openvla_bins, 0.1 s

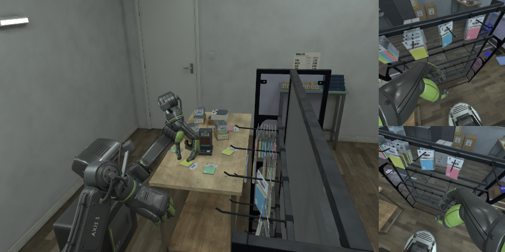R -84 234 803, 3 59 80, 97 17 -17, 19, tips 15 30 124, 23 63 125, 6 64 126, -10 40 66, -21 39 59. L -19 116 1072, -18 98 -3, -97 -18 15, 19, tips 15 -30 124, 23 -64 125, 6 -64 126, -10 -41 66, -21 -39 60. Base. Camera 1091, -4 -91 -40

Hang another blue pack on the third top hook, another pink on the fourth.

128 128 128 128 128 128 50 128 128 128 128 128 128 128 128 128 128 128 128 128 128 128 128 128 128 128 128 128 52 128 128 128 128 128 128 128 128 128 128 128 128 128 128 128 120 141 128
